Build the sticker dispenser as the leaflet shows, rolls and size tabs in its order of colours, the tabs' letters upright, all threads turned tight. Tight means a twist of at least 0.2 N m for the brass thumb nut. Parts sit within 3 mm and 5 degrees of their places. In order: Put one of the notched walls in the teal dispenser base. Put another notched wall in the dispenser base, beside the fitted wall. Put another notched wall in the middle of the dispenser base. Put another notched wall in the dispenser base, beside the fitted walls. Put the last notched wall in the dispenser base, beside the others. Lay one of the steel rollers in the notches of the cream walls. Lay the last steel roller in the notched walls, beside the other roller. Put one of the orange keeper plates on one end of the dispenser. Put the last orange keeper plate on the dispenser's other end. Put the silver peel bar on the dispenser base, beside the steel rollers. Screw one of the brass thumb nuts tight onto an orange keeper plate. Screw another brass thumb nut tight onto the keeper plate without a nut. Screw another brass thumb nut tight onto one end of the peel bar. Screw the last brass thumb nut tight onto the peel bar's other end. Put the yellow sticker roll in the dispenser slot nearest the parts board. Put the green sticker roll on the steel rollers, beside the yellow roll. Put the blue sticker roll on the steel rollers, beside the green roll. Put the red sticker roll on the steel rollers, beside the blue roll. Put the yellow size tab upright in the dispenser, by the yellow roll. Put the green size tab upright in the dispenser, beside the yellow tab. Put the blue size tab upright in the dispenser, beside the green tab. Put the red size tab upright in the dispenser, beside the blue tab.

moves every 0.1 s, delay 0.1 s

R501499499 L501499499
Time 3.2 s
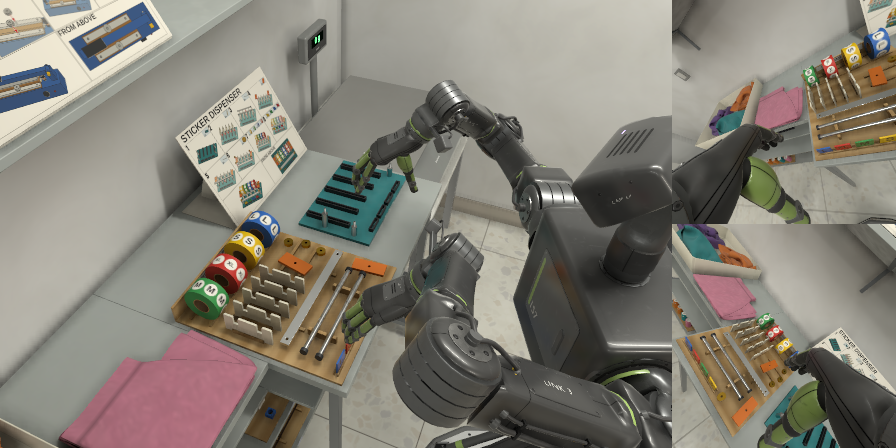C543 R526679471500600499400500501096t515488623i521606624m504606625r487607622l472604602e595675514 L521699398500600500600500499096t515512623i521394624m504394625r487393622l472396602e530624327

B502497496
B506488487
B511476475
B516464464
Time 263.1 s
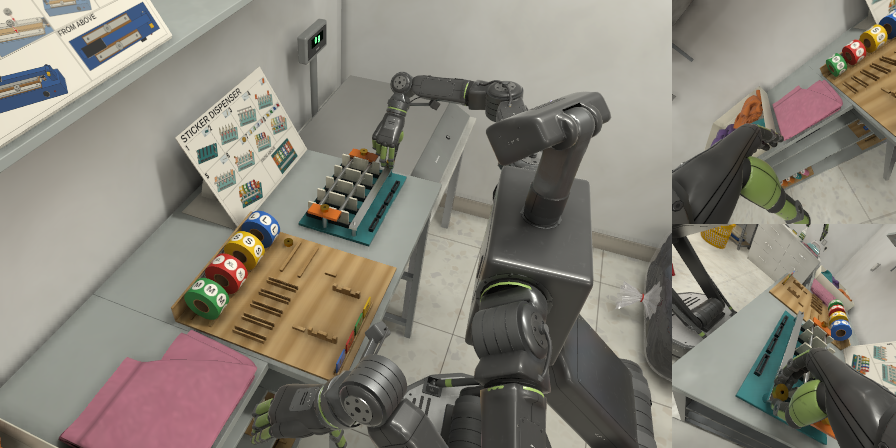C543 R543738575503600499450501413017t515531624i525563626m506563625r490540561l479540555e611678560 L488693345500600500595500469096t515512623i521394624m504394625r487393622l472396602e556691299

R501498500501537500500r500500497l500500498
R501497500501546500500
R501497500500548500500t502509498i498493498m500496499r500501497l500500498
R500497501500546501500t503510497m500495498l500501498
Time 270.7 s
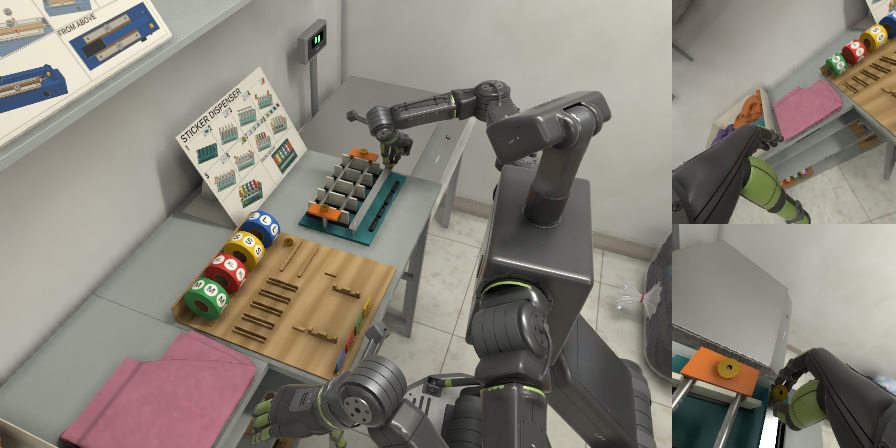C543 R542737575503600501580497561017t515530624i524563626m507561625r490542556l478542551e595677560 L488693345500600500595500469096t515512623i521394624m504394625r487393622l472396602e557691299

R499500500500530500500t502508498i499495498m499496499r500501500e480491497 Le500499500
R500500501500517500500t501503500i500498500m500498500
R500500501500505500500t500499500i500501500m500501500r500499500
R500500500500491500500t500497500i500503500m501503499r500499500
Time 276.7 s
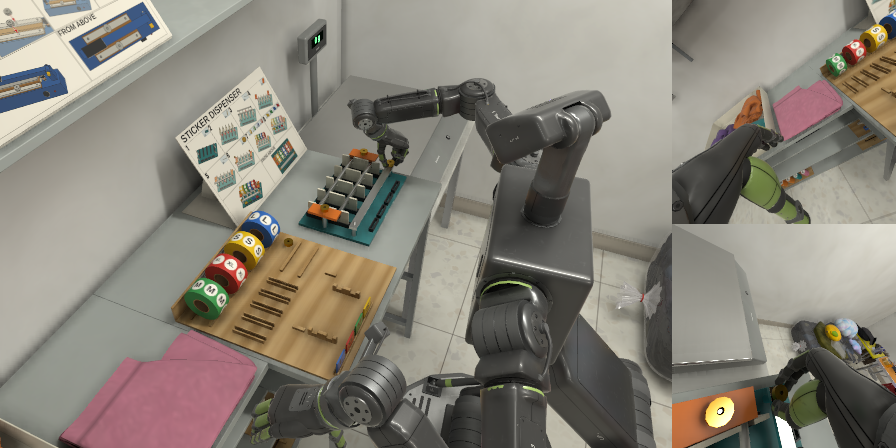C543 R542737575503600501594497535018t514530624i524563626m506562625r490543556l478542551e589675559 L488693345500600500595500469096t515512623i521394624m504394625r487393622l472396602e556691299

R501499500500486500500t500496500i500504500m500504500
R501497500500472500500t501494500i500506500m500506500r500499501l500500501
R501495500500460500500m500505500r500498503l500499504
R501495500499451500500t501498500r500499503l500499503
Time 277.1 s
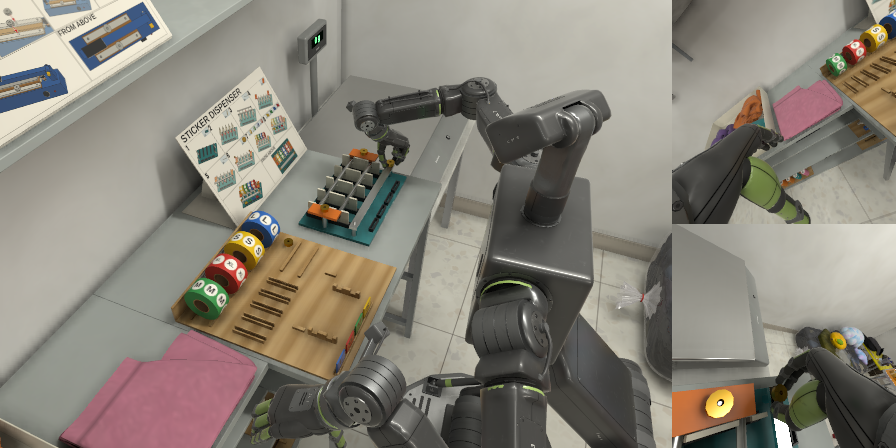C543 R542737575503600501573497568029t515524625i524569626m506568625r490542557l478541552e596675560 L488693345500600500595500469096t515512623i521394624m504394625r487393622l472396602e556691299

R501497500499447500500r500499506l501498505
R501498500500446501500r500499505l501500503
R500498499500446501500r500500504l500500503
R500499499500447501500r500500502l500500502
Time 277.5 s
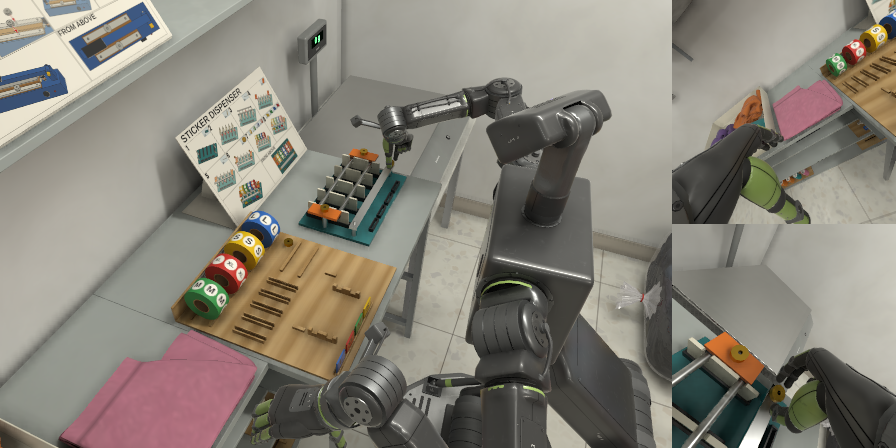C543 R543736575503600500511499599030t515524624i524570626m506569625r490541563l478540557e616676559 L488693345500600500595500469096t515512623i521394624m504394625r487393622l472396602e556691299

R501499500500447501500r500500502e550508486
R501499501500449501500
R500500501500453501500l501500501
R500502501499457501500t500502500i500498500m500499500l501499501
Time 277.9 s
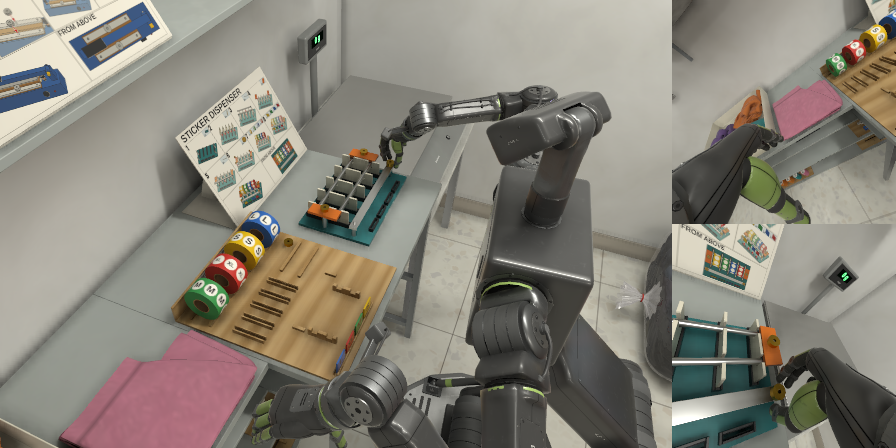C543 R543737575504600501437502578030t515524624i524570626m506569625r490541565l478540558e634679554 L488692345500600500595500469096t515512623i521394624m504394625r487393622l472396602e556691299

R500502501499463501500t500505500i500494500m500496500
R500502502500470501500t500505500i500494500
R499501502500481501500t500505500i500493500m500495500
R500501501499492500500t500505500i500499499m500501500r500500501
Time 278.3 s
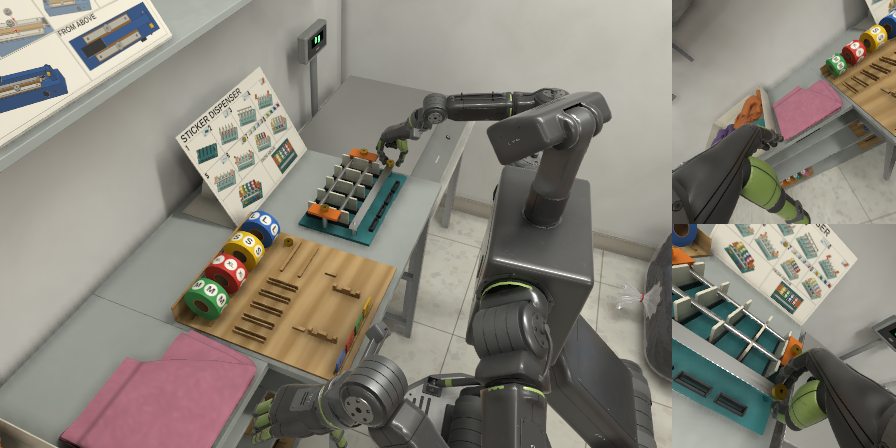C543 R543738575503600501407503536022t515529624i524566626m506566625r490541566l479539559e638678552 L488692345500600500595500469096t515512623i521394624m504394625r487393622l472396602e556691299

Rt500504500
R500501500500500500500t500503499i499495499m500498500r500499500
R500500500t501506498i499491499m500495499r500500497l500501498
Rt501509497i499490498m500493498l501500497
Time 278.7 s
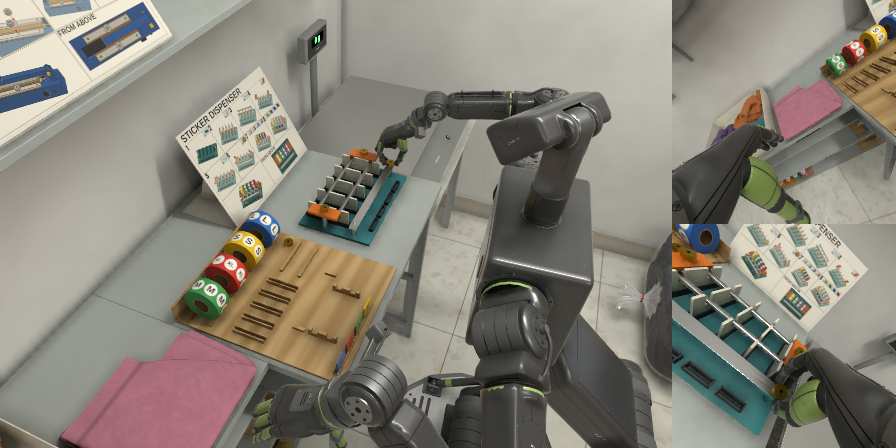C543 R543738575503600500405502532018t515532624i524565626m506565625r490540565l479539559e638678552 L488692345500600500595500469096t515512623i521394624m504394625r487393622l472396602e556691299

R500500500500504500500m500495498r500500497l501500497
R500500499500510500500i498491497r500500497l501501497
R501499499500518499500l501500498
R500500499500524499500r500500497l500500498
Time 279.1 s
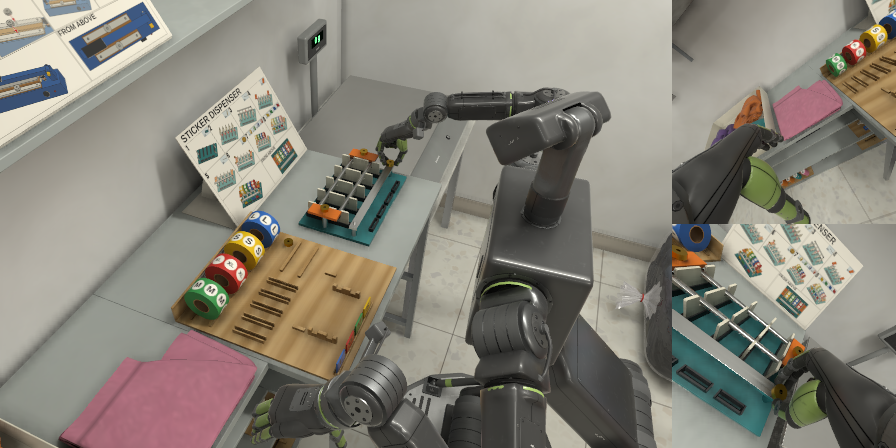C543 R543738575503600500411502546017t514532624i524564626m506564625r490540561l479540555e637678552 L488693345500600500595500469096t515512623i521394624m504394625r487393622l472396602e556691299

R500500499500524500500t503508497r500500497l500500498
R500500499500520500500
R500500500500512500500r500501497l500501498
R500500500500505500500
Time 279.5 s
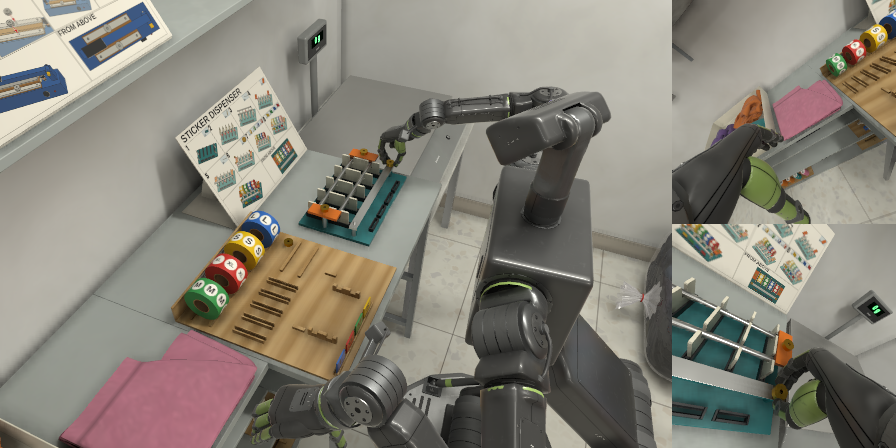C543 R543738575502600501428501569017t514532623i524564626m506564625r490540558l479540553e635678553 L488693345500600500595500469096t515512623i521394624m504394625r487393622l472396602e556691299

hold
Rt503509498r500501499l500501499
R501500500500500499500
R501500500500504499500t504517495i498488497m499492497r499502500
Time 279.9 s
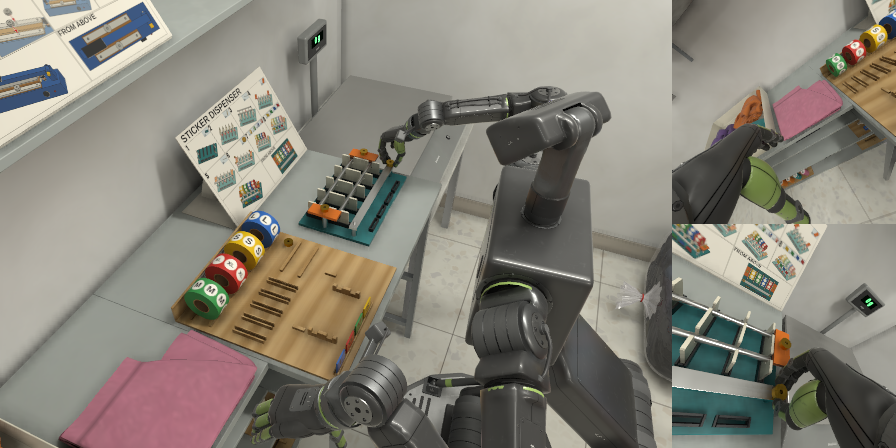C543 R543738575502600501429501570017t514532624i524564626m506564625r490541557l478541552e635678553 L488693345500600500595500469096t515512623i521394624m504394625r487393622l472396602e556691299

R501501500500510499500t505526490i497483494m499488495
R501501500499517499500r500501499
R501501500499524499500t504526489i497481493m500488494
R501501499500528499500m500488495
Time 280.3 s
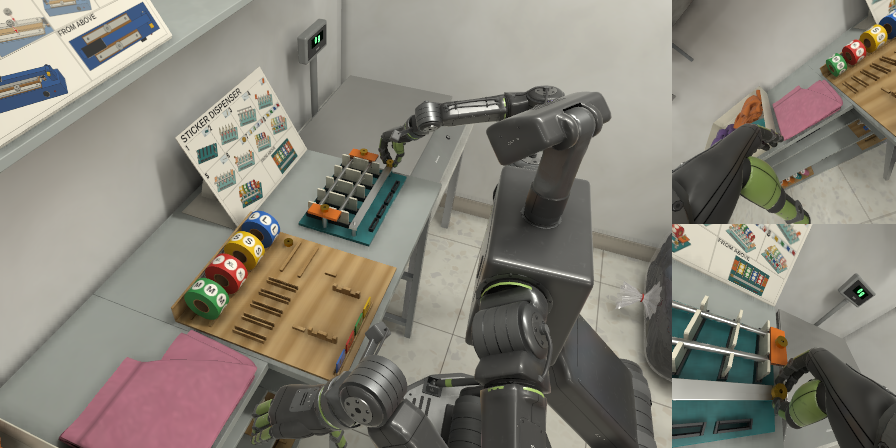C543 R543738575503600500444502583015t515533624i524564626m506562624r490543557l478541551e631678555 L488693345500600500595500469096t515512623i521394624m504394625r487393622l472396602e556691299

R501502499500529499500
R501502499500529499500
R502502500500529499500
R502502500500525499500
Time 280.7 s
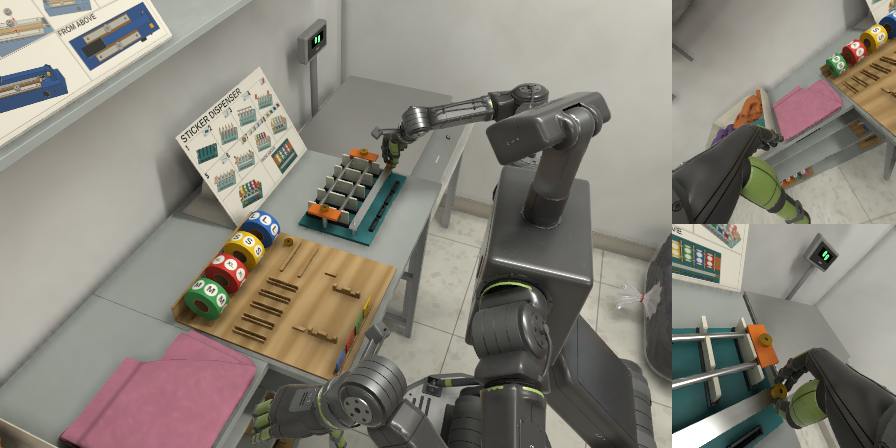C543 R543738575502600501489499599014t514533623i525563626m506563625r490543556l478541551e620678558 L488693345500600500595500469096t515512623i521394624m504394625r487393622l472396602e556691299

R502502500500519499500
R502502500499512499500t507526490l500501500
R502502500499506499500
Rt509526489i496483494
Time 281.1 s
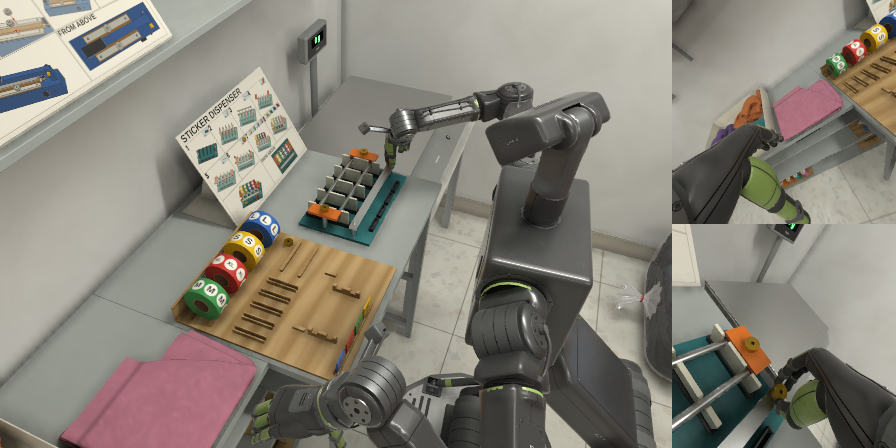C543 R542738575502600501508499600014t512533623i525562625m506563625r490543556l478542551e615678559 L488693345500600500595500469096t515512623i521394624m504394625r487393622l472396602e556691299

hold
hold
hold
R501501500500501499500
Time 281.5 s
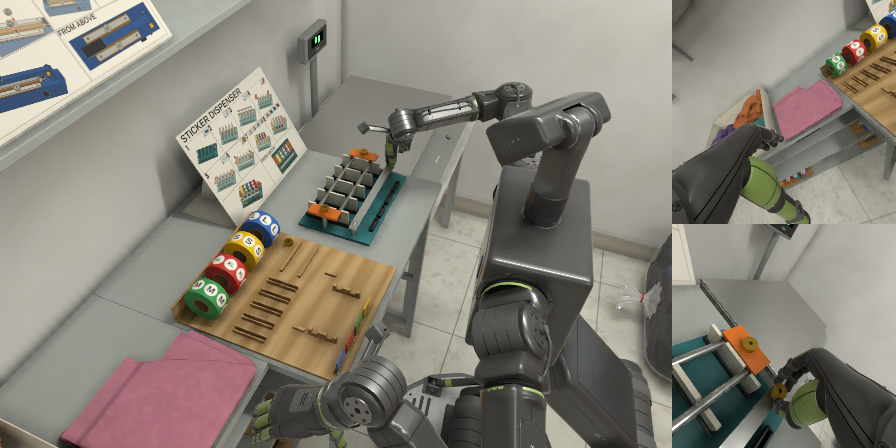C543 R543738575503600501509499600013t514534623i526563626m506560624r490543556l478542551e615678559 L488693345500600500595500469096t515512623i521394624m504394625r487393622l472396602e556691299

R501502500500507499500t508531486i495478492m500489495e493497502
R500502500499514500500t508532485i495477491
R500502500499521500500
R500502500500526499500t510532485m499489495
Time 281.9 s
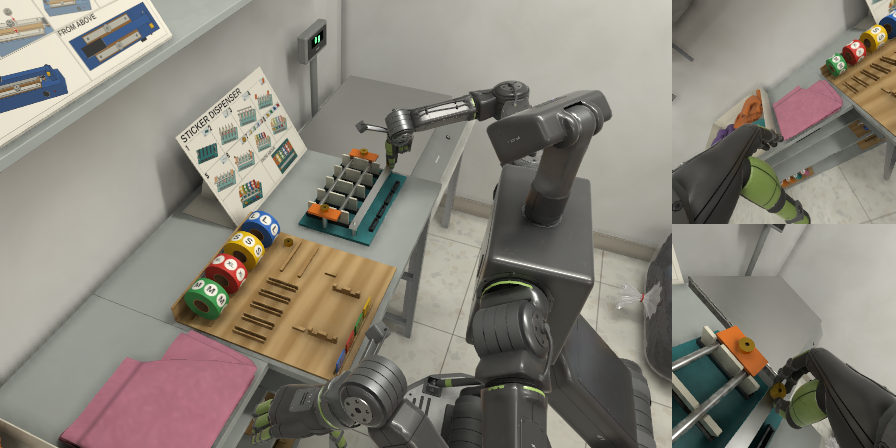C543 R543738575502600501527499596011t512535623i528562626m506559624r490543556l478542551e610677560 L488693345500600500595500469096t515512623i521394624m504394625r487393622l472396602e556691299

R499502500500529499500t512531485i492477490e473499502
R500501501499529500500
R500501501499524500500
R501501500500517499500t515532484m500491495
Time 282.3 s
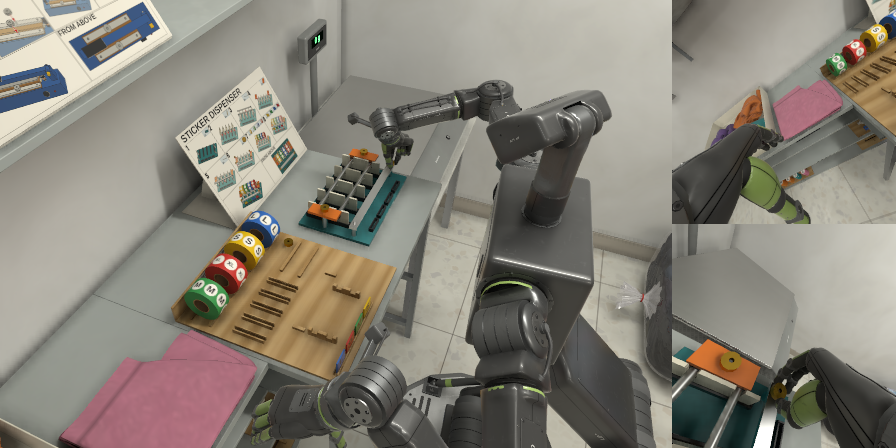C543 R543737575502600501560498580011t510534623i524563626m505558623r490543556l478542551e600677560 L488693345500600500595500469096t515512623i521394624m504394625r487393622l472396602e556691299

R501501500500510499500
hold
Rm500499500
Ri498475489m500504503
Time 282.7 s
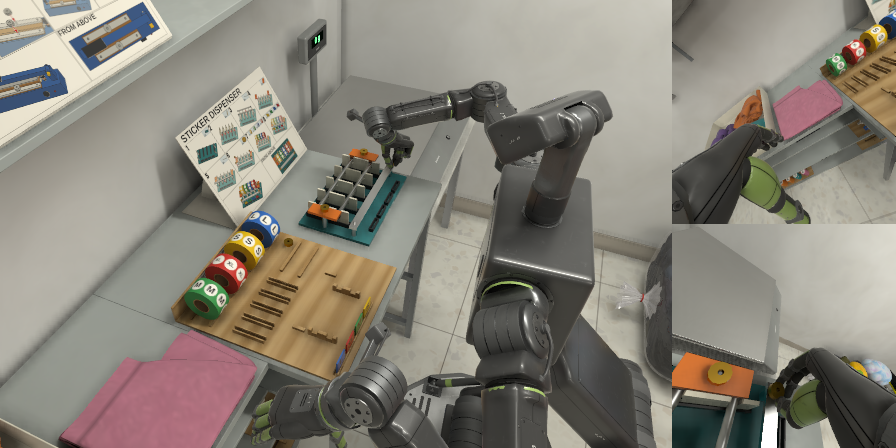C543 R544738574504600501569497572006t512536622i522564626m505550619r490543556l478542551e598678560 L488693344500600500595500469096t515512623i521394624m504394625r487393622l472396602e556691299

hold
Rt514528486i497476490m500496498
Rt511521491i495482493m500495497
Rt503507498i497494498m500499499
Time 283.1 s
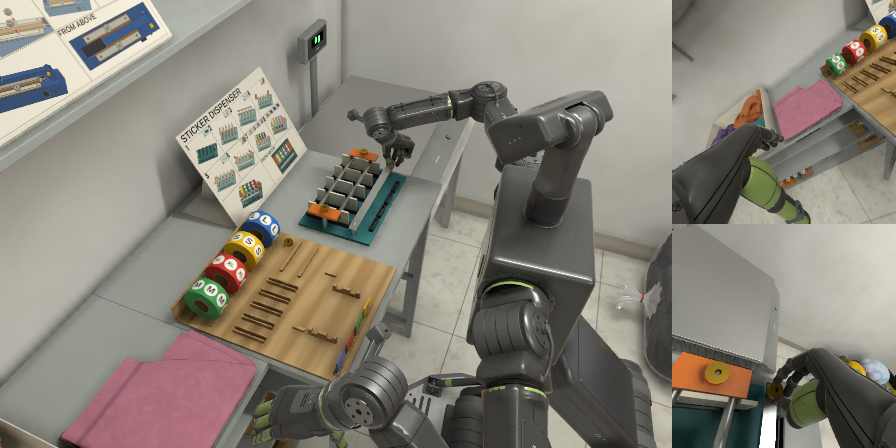C543 R544738574504600501569496572005t513537622i528562626m505551620r490543556l478542551e598678560 L488693344500600500595500469096t515512623i521394624m504394625r487393622l472396602e556691299

Rt499499500i499502500m500505502
Rt500497500i499504500m500507502
Rt502495500i500505500m500507502
Rt504488501i500510500m500516503r500498504l501498502
